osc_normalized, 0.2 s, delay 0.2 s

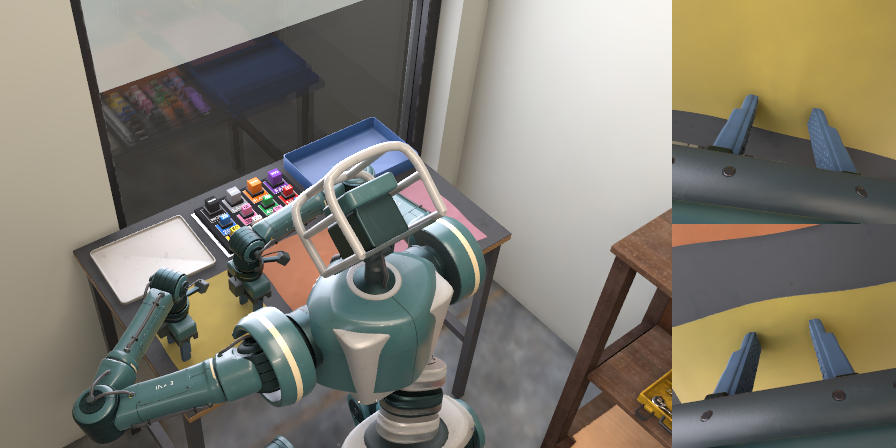R 357 76 13, 0 0 -100, -100 -1 0, 49. L 352 268 13, 0 1 -100, -100 -2 0, 50. Base. Camera -715 688 1493, 56 -44 -70, -60 -80 3

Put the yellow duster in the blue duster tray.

[-0.003, 0.000, 0.000, 0.000, 0.000, 0.000, 0.18, 0.002, -0.001, 0.000, 0.001, 0.004, -0.001, 0.20, 0.000, 0.000, 0.000]
